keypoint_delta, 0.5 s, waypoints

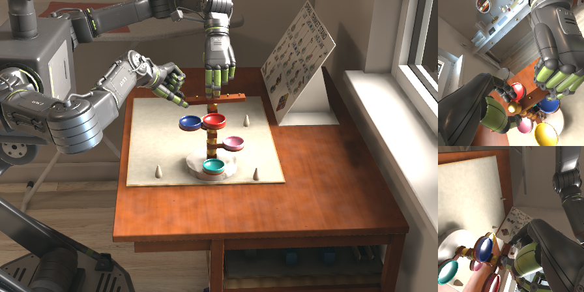R -76 766 1549, 74 67 11, -14 -1 99, 9, tips 17 30 124, 17 63 125, 7 45 62, -11 43 56, -22 42 51. L -3 741 1558, 1 100 1, -7 -1 100, 32, tips 15 -23 125, 24 -70 126, 6 -69 125, -10 -41 60, -22 -40 54. Base. Camera 982, 1 50 86, 100 -2 0

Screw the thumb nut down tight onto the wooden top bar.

R500500500499501508501501491t503522492i502479492m500500500r500500500l501500500 L501501501461500472535499525t500499500i500500500m500499500r500500506l501501505 B500500500
